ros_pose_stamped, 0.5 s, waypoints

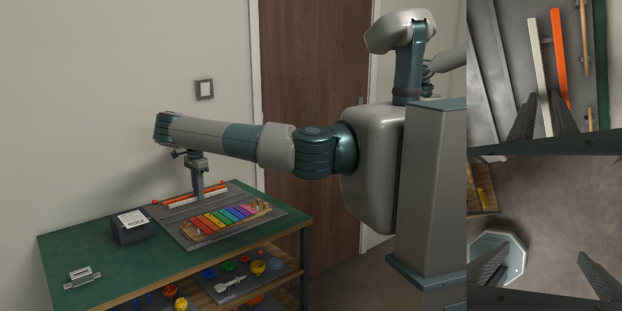R 436 -393 1032, 0 0 -100, 0 -100 0, 128. L 689 435 830, 0 0 -100, 95 31 0, 28. Base. Camera -678 619 1421, 93 -23 -30, -26 -96 -6
right_pose: {position: {x: 0.4363, y: -0.3932, z: 1.0321}, orientation: {x: -1.000, y: 0.001, z: 0.000, w: 0.001}}
right_gripper: {position: 0.1280}
left_pose: {position: {x: 0.6886, y: 0.4354, z: 0.8300}, orientation: {x: -0.589, y: -0.808, z: -0.002, w: 0.001}}
left_gripper: {position: 0.0280}
base: {forward: 0.0000, left: 0.0000, turn_left: 0.000}

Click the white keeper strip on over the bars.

right_pose: {position: {x: 0.4365, y: -0.3928, z: 1.0321}, orientation: {x: -1.000, y: 0.001, z: 0.000, w: 0.000}}
left_pose: {position: {x: 0.6874, y: 0.4348, z: 0.8471}, orientation: {x: -0.590, y: -0.808, z: -0.002, w: 0.001}}
left_gripper: {position: 0.0000}
base: {forward: -0.0001, left: 0.0001, turn_left: 0.000}
